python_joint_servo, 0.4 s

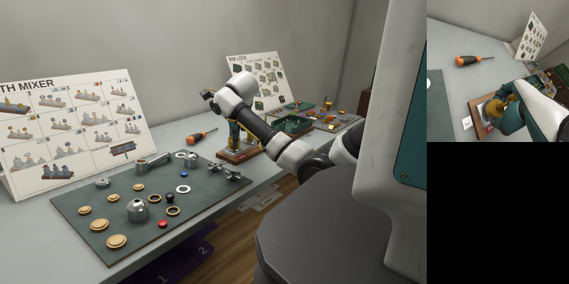R joints 28 5 89 -25 -90 47, 539 -343 66, 0 0 -100, 59 -81 0, 30, tips 11 24 124, 25 69 125, 7 70 125, -10 42 57, -22 41 51. Torso joints 352. Base. Camera 6 358 434, 61 -69 -39, -74 -67 2
arm.servo_j([0.482, 0.080, 1.545, -0.430, -1.575, 0.825])
arm.gripper.move(0.030)
arm.move_thumb(0.011, 0.024, 0.124)
arm.move_index(0.025, 0.069, 0.125)
arm.move_middle(0.007, 0.070, 0.125)
arm.move_ring(-0.010, 0.042, 0.057)
arm.move_little(-0.022, 0.041, 0.051)
torso.move(0.352)
base.move(0.000, 0.000, 0.000)

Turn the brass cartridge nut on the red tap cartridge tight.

arm.servo_j([0.529, 0.050, 1.460, -0.528, -1.632, 0.991])
arm.gripper.move(0.018)
arm.move_thumb(0.012, 0.027, 0.123)
arm.move_index(0.024, 0.068, 0.125)
arm.move_middle(0.007, 0.068, 0.125)
arm.move_ring(-0.011, 0.042, 0.056)
arm.move_little(-0.021, 0.041, 0.051)
